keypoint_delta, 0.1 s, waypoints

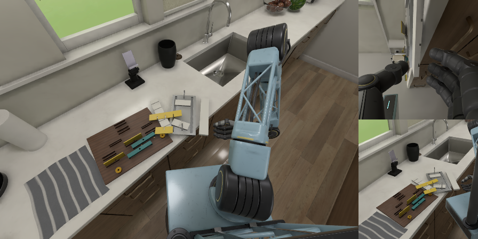R 224 749 441, -98 17 12, 17 99 -2, 36, tips 0 -31 176, 30 28 178, 0 29 178, -30 29 178. Camera 1678, 0 83 56, 100 0 0

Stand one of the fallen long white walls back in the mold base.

R487499501500503500502502500t500499500i500500500m500500500r500500500
